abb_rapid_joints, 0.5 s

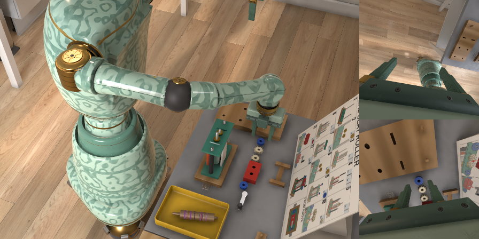R joints 104 4 -110 50 -103 92 -72, 631 -61 50, 0 -2 -100, 100 -1 0, 44. L joints 137 54 -107 101 153 -121 86, 489 296 270, 0 0 -100, 0 -100 0, 110. Torso joints 240. Base. Camera 769 -1088 1280, -25 61 -75, 93 37 -2
T_ROB_R: MoveAbsJ [104.3,3.5,-110.2,49.9,-103.4,91.7,-72.3], vmax, fine, tool0;
T_ROB_R: g_MoveTo 43.7;
T_ROB_L: MoveAbsJ [137.2,54.2,-107.1,100.9,153.1,-120.7,86.4], vmax, fine, tool0;
T_ROB_L: g_MoveTo 110.0;
Set_torso [240.3];
Set_base [0.0,0.0,0.0];

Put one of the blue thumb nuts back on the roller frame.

T_ROB_R: MoveAbsJ [100.3,2.5,-110.6,47.7,-104.1,88.3,-71.4], vmax, fine, tool0;
Set_base [-0.1,0.1,0.0];
